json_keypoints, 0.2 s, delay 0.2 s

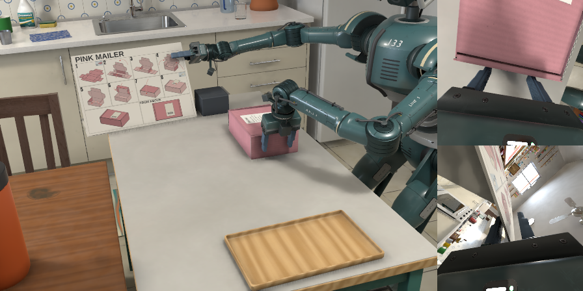R 699 -515 1018, 99 10 1, -9 86 51, 32. L 480 23 846, -1 -32 -95, -100 0 1, 75. Base. Camera 1000 1309 1515, -22 -87 -43, -96 27 -4
{"right": {"points": [579.8, -527.6, 1016.6, 701.6, -537.8, 1004.9, 696.7, -492.9, 1031.5]}, "left": {"points": [481.4, 61.0, 959.5, 433.0, 23.0, 846.1, 528.0, 23.3, 845.2]}, "base": [0.0, 0.0, 0.000]}

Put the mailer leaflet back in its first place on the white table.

{"right": {"points": [581.7, -527.3, 1017.0, 702.0, -524.2, 1012.8, 700.1, -506.1, 1023.5]}, "left": {"points": [480.9, -6.7, 959.5, 432.7, -45.1, 846.1, 527.7, -44.7, 845.4]}, "base": [0.0, -0.1, 0.000]}
